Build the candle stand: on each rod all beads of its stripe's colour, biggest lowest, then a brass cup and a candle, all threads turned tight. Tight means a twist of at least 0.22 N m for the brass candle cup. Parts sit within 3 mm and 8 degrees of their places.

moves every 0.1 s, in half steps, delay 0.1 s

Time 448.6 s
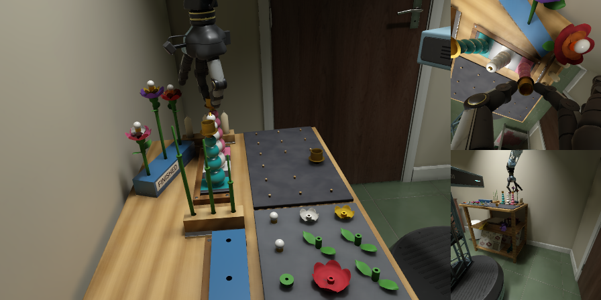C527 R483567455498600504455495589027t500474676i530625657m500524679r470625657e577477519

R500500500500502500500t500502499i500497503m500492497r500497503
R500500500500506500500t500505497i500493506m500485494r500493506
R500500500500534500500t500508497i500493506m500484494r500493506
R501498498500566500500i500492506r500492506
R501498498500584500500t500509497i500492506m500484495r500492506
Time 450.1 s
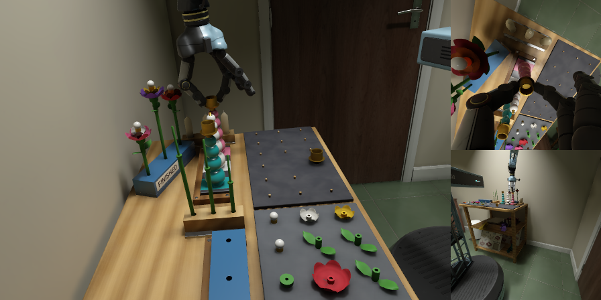C527 R483567455505600501598494520024t500476675i530600675m500524678r470600675e577465508

R500498500498592499500
R498498499498592499500
R498498499499594502500
R500498500500594500500
R500500500500592500500
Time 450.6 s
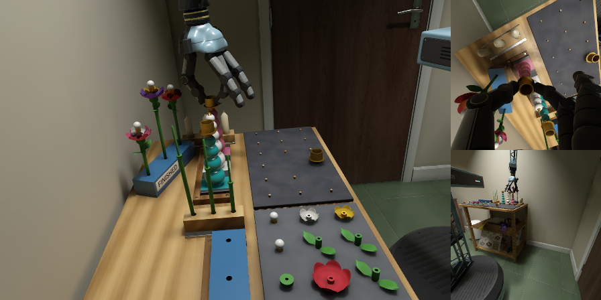C527 R483567455504600497580495440024t500475676i530600675m500523678r470600675e579458504

R500500500500592500500
R500498500500592500500
R500498500500592500500e510464471
R500500500499592502500
R502498501499592502500
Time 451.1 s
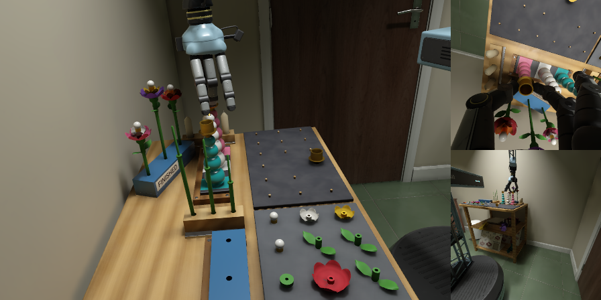C527 R483567455501600495508495400024t500475676i530600675m500523678r470600675e581449497

R501500503500590500500
R499498502500562500500
R499498502500526500500
hold
hold
